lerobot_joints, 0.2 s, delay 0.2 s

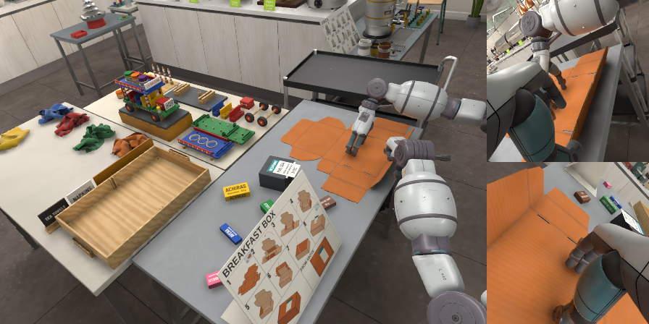R joints 84 14 -34 51 71 -85 -80, 902 -90 23, 11 2 -99, -8 100 1, 70, tips 20 15 153, 29 106 154, 6 105 154. L joints 67 40 -44 116 53 -60 8, 699 41 114, 16 -18 -97, -66 71 -24, 39, tips 22 -17 145, 22 -99 147, 9 -54 93. Torso joints 439. Base. Camera 383 1021 959, 58 -50 -64, -72 -69 -11
{"right_j1.pos": 83.9, "right_j2.pos": 13.8, "right_j3.pos": -33.7, "right_j4.pos": 50.7, "right_j5.pos": 71.2, "right_j6.pos": -85.3, "right_j7.pos": -79.9, "right_grip.pos": 59, "right_thumb_x.pos": 19.6, "right_thumb_y.pos": 14.7, "right_thumb_z.pos": 153.0, "right_index_x.pos": 29.0, "right_index_y.pos": 105.6, "right_index_z.pos": 154.2, "right_middle_x.pos": 6.1, "right_middle_y.pos": 104.8, "right_middle_z.pos": 154.3, "left_j1.pos": 66.8, "left_j2.pos": 40.0, "left_j3.pos": -44.4, "left_j4.pos": 115.5, "left_j5.pos": 52.6, "left_j6.pos": -60.3, "left_j7.pos": 8.1, "left_grip.pos": 33, "left_thumb_x.pos": 21.8, "left_thumb_y.pos": -16.9, "left_thumb_z.pos": 144.9, "left_index_x.pos": 22.1, "left_index_y.pos": -98.7, "left_index_z.pos": 146.5, "left_middle_x.pos": 8.5, "left_middle_y.pos": -54.3, "left_middle_z.pos": 93.4, "t1.pos": 438.9, "forward.pos": 0.0, "left.pos": 0.0, "turn_left.pos": 0.0}

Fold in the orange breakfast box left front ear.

{"right_j1.pos": 83.7, "right_j2.pos": 13.6, "right_j3.pos": -33.8, "right_j4.pos": 49.1, "right_j5.pos": 71.2, "right_j6.pos": -84.8, "right_j7.pos": -81.2, "right_grip.pos": 61, "right_thumb_x.pos": 21.3, "right_thumb_y.pos": 12.1, "right_thumb_z.pos": 153.0, "right_index_x.pos": 30.1, "right_index_y.pos": 104.4, "right_index_z.pos": 154.6, "right_middle_x.pos": 6.1, "right_middle_y.pos": 105.0, "right_middle_z.pos": 154.3, "left_j1.pos": 54.8, "left_j2.pos": 40.5, "left_j3.pos": -39.7, "left_j4.pos": 113.3, "left_j5.pos": 43.5, "left_j6.pos": -39.5, "left_j7.pos": 7.0, "left_grip.pos": 33, "left_thumb_x.pos": 21.7, "left_thumb_y.pos": -17.4, "left_thumb_z.pos": 144.9, "left_index_x.pos": 22.1, "left_index_y.pos": -99.4, "left_index_z.pos": 146.5, "left_middle_x.pos": 8.6, "left_middle_y.pos": -54.6, "left_middle_z.pos": 92.9, "t1.pos": 438.1, "forward.pos": 0.0, "left.pos": 0.1, "turn_left.pos": 0.0}
